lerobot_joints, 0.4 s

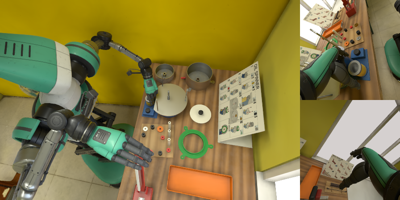R joints 133 63 -80 123 -113 93 -116, 452 -219 571, 49 -9 -87, 85 -15 50, 96, tips 15 -12 123, 21 106 124, 4 106 125, -13 107 122, -28 104 102. L joints -14 64 3 124 83 -61 -40, 353 247 93, -1 0 -100, -45 89 0, 70, tips 15 12 123, 15 -104 124, 6 -44 74, -10 -40 66, -21 -39 60. Torso joints 289. Base. Camera 574 -343 1129, -18 47 -86, 97 22 -8
{"right_j1.pos": 133.3, "right_j2.pos": 63.2, "right_j3.pos": -79.8, "right_j4.pos": 123.4, "right_j5.pos": -113.2, "right_j6.pos": 92.5, "right_j7.pos": -116.1, "right_grip.pos": 100, "right_thumb_x.pos": 15.0, "right_thumb_y.pos": -12.0, "right_thumb_z.pos": 123.1, "right_index_x.pos": 21.1, "right_index_y.pos": 105.7, "right_index_z.pos": 124.2, "right_middle_x.pos": 4.0, "right_middle_y.pos": 106.3, "right_middle_z.pos": 125.3, "right_ring_x.pos": -12.5, "right_ring_y.pos": 106.7, "right_ring_z.pos": 121.6, "right_little_x.pos": -28.2, "right_little_y.pos": 104.4, "right_little_z.pos": 102.2, "left_j1.pos": -13.5, "left_j2.pos": 63.8, "left_j3.pos": 2.7, "left_j4.pos": 124.0, "left_j5.pos": 83.1, "left_j6.pos": -61.1, "left_j7.pos": -40.0, "left_grip.pos": 73, "left_thumb_x.pos": 15.0, "left_thumb_y.pos": 11.7, "left_thumb_z.pos": 123.0, "left_index_x.pos": 15.1, "left_index_y.pos": -103.6, "left_index_z.pos": 124.4, "left_middle_x.pos": 6.0, "left_middle_y.pos": -43.6, "left_middle_z.pos": 74.5, "left_ring_x.pos": -9.6, "left_ring_y.pos": -40.3, "left_ring_z.pos": 65.9, "left_little_x.pos": -21.3, "left_little_y.pos": -39.0, "left_little_z.pos": 59.7, "t1.pos": 289.0, "forward.pos": 0.0, "left.pos": 0.0, "turn_left.pos": 0.0}

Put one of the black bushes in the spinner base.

{"right_j1.pos": 133.3, "right_j2.pos": 63.2, "right_j3.pos": -79.8, "right_j4.pos": 123.4, "right_j5.pos": -113.2, "right_j6.pos": 92.5, "right_j7.pos": -116.1, "right_grip.pos": 100, "right_thumb_x.pos": 14.9, "right_thumb_y.pos": -12.0, "right_thumb_z.pos": 123.1, "right_index_x.pos": 21.1, "right_index_y.pos": 105.6, "right_index_z.pos": 124.3, "right_middle_x.pos": 3.9, "right_middle_y.pos": 106.3, "right_middle_z.pos": 125.3, "right_ring_x.pos": -12.6, "right_ring_y.pos": 106.7, "right_ring_z.pos": 121.6, "right_little_x.pos": -28.2, "right_little_y.pos": 104.3, "right_little_z.pos": 102.2, "left_j1.pos": -19.2, "left_j2.pos": 61.5, "left_j3.pos": 7.1, "left_j4.pos": 130.6, "left_j5.pos": 75.5, "left_j6.pos": -57.8, "left_j7.pos": -23.3, "left_grip.pos": 41, "left_thumb_x.pos": 15.1, "left_thumb_y.pos": -13.2, "left_thumb_z.pos": 124.1, "left_index_x.pos": 15.1, "left_index_y.pos": -87.0, "left_index_z.pos": 125.1, "left_middle_x.pos": 5.9, "left_middle_y.pos": -43.9, "left_middle_z.pos": 75.2, "left_ring_x.pos": -9.6, "left_ring_y.pos": -40.4, "left_ring_z.pos": 66.0, "left_little_x.pos": -21.1, "left_little_y.pos": -39.1, "left_little_z.pos": 60.0, "t1.pos": 289.0, "forward.pos": 0.0, "left.pos": 0.1, "turn_left.pos": 0.0}
